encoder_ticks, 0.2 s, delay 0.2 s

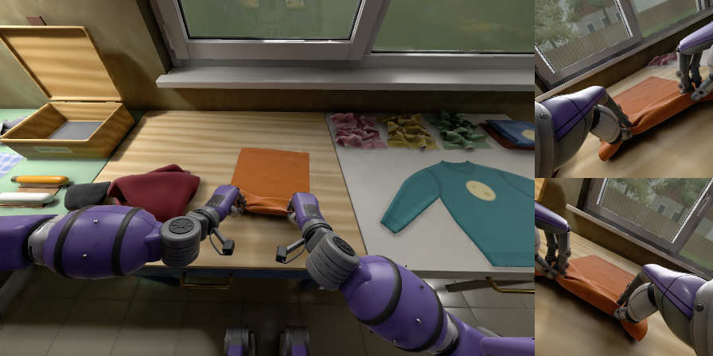R joints 27 35 -49 133 -24 -69 68, 405 -70 820, 36 16 -92, 93 -5 35, 5, tips 16 32 126, 21 52 126, 3 52 126, -13 47 121. L joints 82 54 -104 130 -17 -60 103, 423 78 819, 30 -25 -92, -92 18 -35, 1, tips 15 -36 125, 22 -52 126, 3 -52 125, -13 -47 122. Torso joints 420. Base. Head 0 53. Camera 165 0 1293, 61 0 -79, 0 -100 0
2358,2446,1493,3564,1772,1263,2826,5,16,32,126,21,52,126,3,52,126,-13,47,121,2977,2664,868,3532,1855,1364,3219,1,15,-36,125,22,-52,126,3,-52,125,-13,-47,122,420,0,0,2048,2048,2647

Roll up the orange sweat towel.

2501,2428,1559,3554,2112,1107,2713,0,16,48,121,20,42,122,4,47,124,-13,46,121,3162,2636,858,3498,2267,1418,3058,0,16,-48,121,21,-43,123,4,-50,124,-13,-47,122,420,0,0,2048,2048,2647
